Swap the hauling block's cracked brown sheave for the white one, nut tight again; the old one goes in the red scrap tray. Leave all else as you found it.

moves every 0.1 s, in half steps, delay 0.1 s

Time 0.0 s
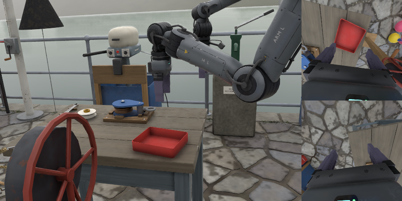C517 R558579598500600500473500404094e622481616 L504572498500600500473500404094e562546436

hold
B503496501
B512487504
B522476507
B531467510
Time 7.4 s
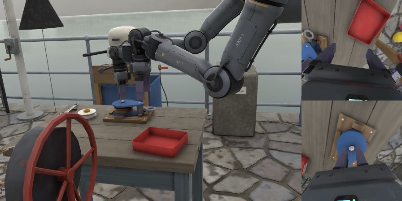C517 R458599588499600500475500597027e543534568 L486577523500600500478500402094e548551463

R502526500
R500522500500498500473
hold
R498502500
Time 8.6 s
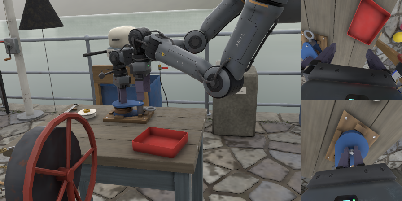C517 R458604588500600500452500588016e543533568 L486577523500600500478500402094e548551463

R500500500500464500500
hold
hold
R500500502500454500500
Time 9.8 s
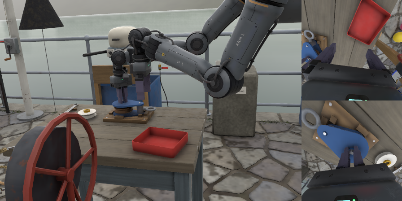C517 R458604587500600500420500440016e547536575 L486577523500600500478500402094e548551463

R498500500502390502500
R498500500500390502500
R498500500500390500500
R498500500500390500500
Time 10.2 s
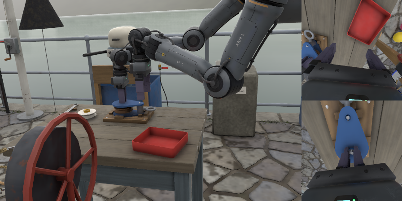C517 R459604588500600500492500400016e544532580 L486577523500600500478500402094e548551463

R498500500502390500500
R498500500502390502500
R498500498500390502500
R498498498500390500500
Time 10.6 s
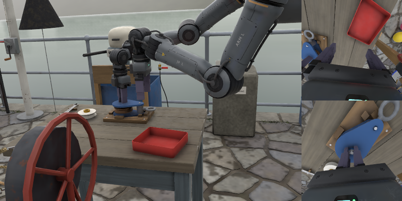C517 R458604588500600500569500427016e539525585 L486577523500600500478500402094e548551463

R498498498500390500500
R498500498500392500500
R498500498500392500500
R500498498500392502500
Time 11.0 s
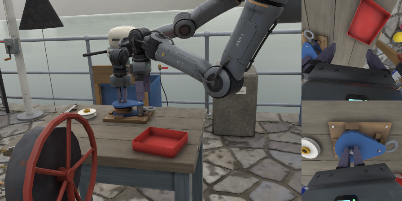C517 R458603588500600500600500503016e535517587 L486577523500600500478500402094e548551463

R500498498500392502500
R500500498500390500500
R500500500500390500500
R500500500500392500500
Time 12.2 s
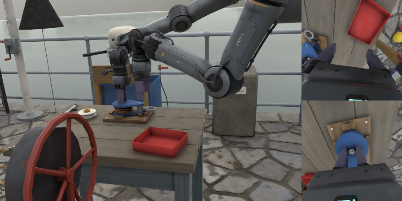C517 R458603588500600500536500593027e530510585 L486577523500600500478500402094e548551463

R500500500500610500500e516524510
R500500500500610500500
R502500502500608500500
R500500500500608500500
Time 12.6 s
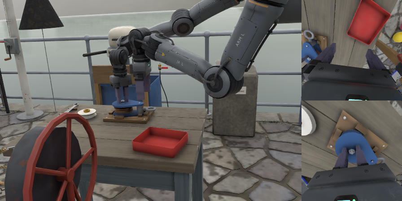C517 R458603588500600500593500536027e533514587 L486577523500600500478500402094e548551463

R500500500500610500500
R500500500500610500500
R500502500500610500500
R500502498500608500500
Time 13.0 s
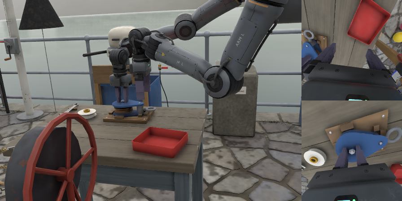C517 R458603588500600500589500455027e536519587 L486577523500600500478500402094e548551463

R500500498500608500500
R500500500500610500500
R500500502500608500500
R500500500500608500500
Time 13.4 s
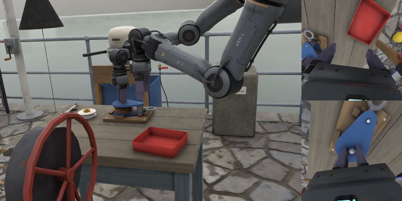C517 R458603588500600500526500403027e540526585 L486577523500600500478500402094e548551463

R500500498500608500500
R500502500500608500500
R500502500500608500500
R500500500502608500500
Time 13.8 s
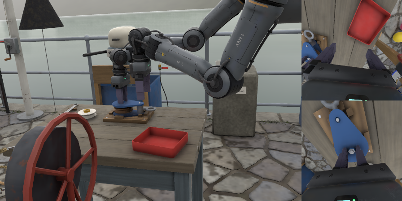C517 R458603588500600499446500416027e544532580 L486577523500600500478500402094e548551463

R500498498502608500500
R500500500500608502500
R498500500500608502500
R500502500500608500500
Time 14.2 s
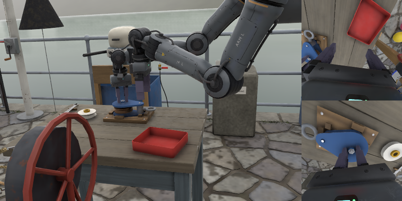C517 R458603588499600500401499484027e547536574 L486577523500600500478500402094e548551463

R498500500500608500500
R500500500500608500500
R500498500502610500500
R500500500502608500500
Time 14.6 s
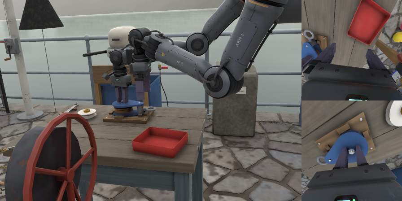C517 R458603588499600499422500563027e546536570 L486577523500600500478500402094e548551463

R498500500500608500500
R500500502500608498500e480480487
R500498500500600500500
R502500500500562500500
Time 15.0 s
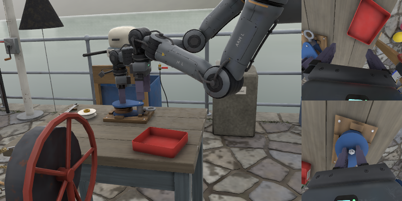C517 R458603588500600500493500600027e542533567 L486577523500600500478500402094e548551463

R500500500500520500500
hold
R500500500500500500473
hold
hold
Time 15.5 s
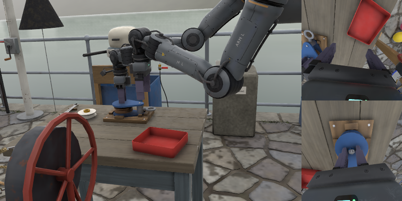C517 R458603588499600500512500599027e541531566 L486577523500600500478500402094e548551463

hold
hold
hold
hold
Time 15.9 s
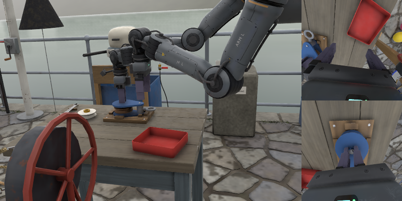C517 R458603588499600500512500599016e541531566 L486577523500600500478500402094e548551463

hold
R500500500502454500500
R500500500502406500500
R500500502500392500500
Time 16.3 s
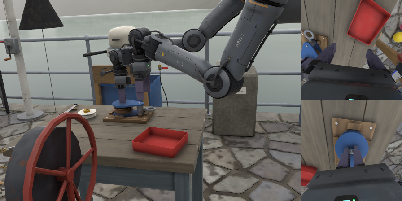C517 R458603588499600500487500599016e541532566 L486577523500600500478500402094e548551463

R500500502500390500500
R500500502502390500500
R500500502502390500500
R500500502500390500500
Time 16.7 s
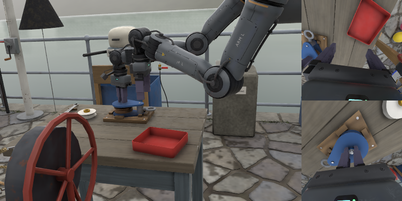C517 R458603587500600500418500557016e545536570 L486577523500600500478500402094e548551463

R500500502500390500500
R498500502500390500500
R498500502500390500500
R498500502500390502500e495490525
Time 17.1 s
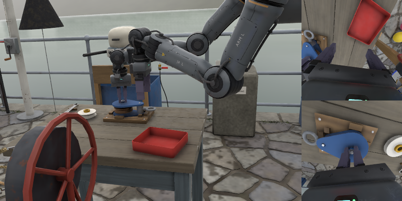C517 R458603587500600500403500477016e547537573 L486577523500600500478500402094e548551463

R498500502500390502500
R498500502502390502500
R498500502502390502500
R498500502500390500500
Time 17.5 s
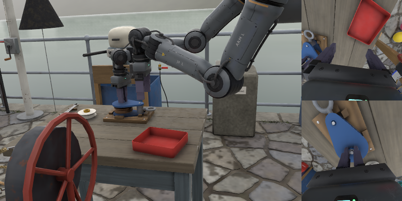C517 R458603587500600500452500412016e545534578 L486577523500600500478500402094e548551463

R498500502500390500500
R498500500500390500500
R498500500502390502500
R498500500500390502500
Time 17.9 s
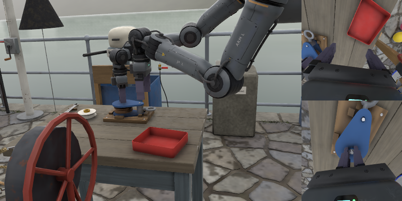C517 R458603588500600500533500406016e541528583 L486577523500600500478500402094e548551463

R498500500500390500500
R498500500502390500500
R498500500500392502500
R498500500500390502500
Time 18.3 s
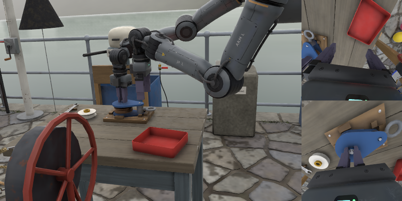C517 R458603588500600500592500462016e536520587 L486577523500600500478500402094e548551463

R498500500500390500500
R498500500500392500500
R500500500500392502500
R500500500500390502500
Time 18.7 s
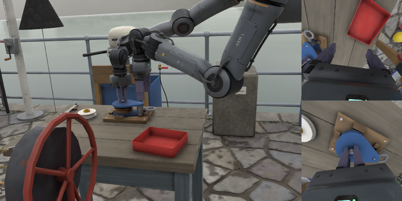C517 R458603588500600500590500543016e533514587 L486577523500600500478500402094e548551463

R500500500500390500500
R500500500500392500500
R500500500500400502511
R500500500500436502500
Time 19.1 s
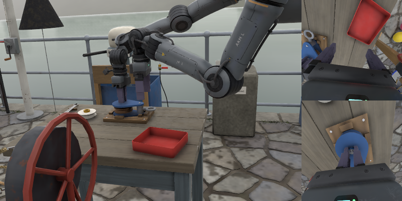C517 R458603588500600500530500595016e530510586 L486577523500600500478500402094e548551463

hold
hold
hold
hold
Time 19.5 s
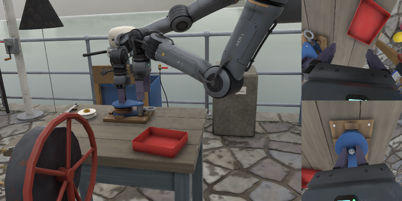C517 R458603588499600500512500599027e530510586 L486577523500600500478500402094e548551463

R500500500500508500500
R500500500500546500500
R500500500500588500500
R500500500500606498500
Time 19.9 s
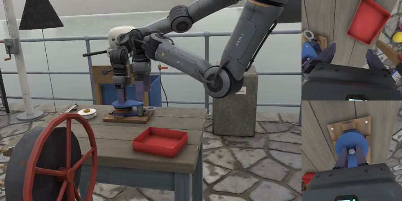C517 R458603588499600500535500594027e530510586 L486577523500600500478500402094e548551463

R500500500500608498500
R500500500500610500500
R500500502500610500500
R500500502500608500500e516528502
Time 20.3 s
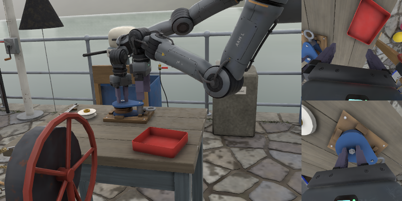C517 R458603588500600500593500536027e532513587 L486577523500600500478500402094e548551463

R500500498500608500500
R502502500500610500500
R500500500500610500500
R498500500500610500500
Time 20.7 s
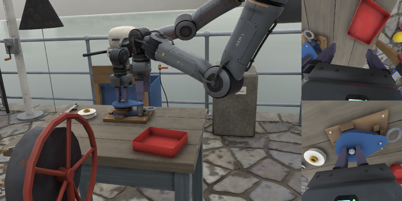C517 R458603588500600500589500455027e536519587 L486577523500600500478500402094e548551463

R500500498500610500500
R500502498500608500500
R500502500500608500500
R500500500500608500500
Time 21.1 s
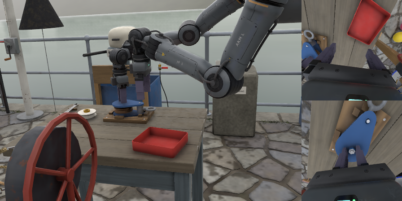C517 R458603588500600500526500404027e540526585 L486577523500600500478500402094e548551463

R500500500500608500500
R500500500500608500500
R500500500500608500500
R500500500500608500500
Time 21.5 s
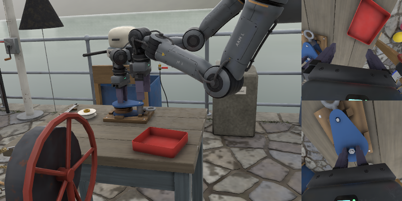C517 R458603588500600500446500416027e544532580 L486577523500600500478500402094e548551463

R500500500500608502500
R500500500502608500500
R500500500500608500500
R498500500500608500500
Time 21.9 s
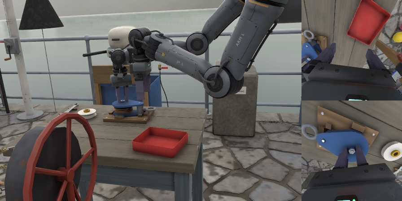C517 R458603588500600500401500484027e547536575 L486577523500600500478500402094e548551463

R500502500500608500500
R498498498502608500500
R500500500502608500500
R500500502500608500500e490492487
